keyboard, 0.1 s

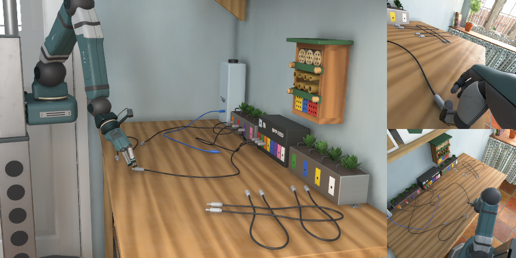R -186 459 1447, 40 91 9, 28 -2 -96, 9, tips 18 30 107, 18 64 108, 6 44 74. Base. Camera 479, 0 22 97, 100 -2 0

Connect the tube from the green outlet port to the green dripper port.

> d2 f1 w1 e1 l2
